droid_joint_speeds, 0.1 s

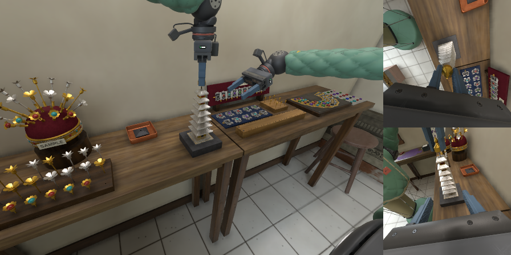R joints -8 106 5 108 -10 71 -90, 616 -457 998, -1 91 -43, 100 1 0, 72. L joints 134 -3 -109 87 -44 76 138, 613 -301 1065, 0 0 -100, 87 -48 0, 25. Torso joints 459. Camera 140 -45 1238, 76 -35 -55, -42 -91 0

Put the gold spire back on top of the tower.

[0.00, 0.00, 0.00, 0.00, 0.00, 0.00, 0.00, 0.34, -0.01, 0.00, -0.02, 0.03, -0.02, -0.04, 0.01, 1.00, 0.000]
